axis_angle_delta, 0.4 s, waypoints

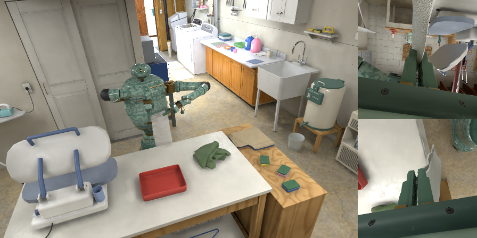R 397 -14 276, 12 -7 -99, -99 0 -12, 4. L 394 107 281, 4 -92 -40, 99 0 11, 5. Base. Camera 1965 -99 1162, -84 17 -51, 25 97 -8

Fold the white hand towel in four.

right position: 4.0 0.0 -2.0; rotation: 0.03 0.99 0.14 1.7; gripper: 0.0
left position: 4.0 0.0 -2.0; rotation: 0.05 0.99 0.15 2.0; gripper: 0.4
base: 0.0 0.0 0.0
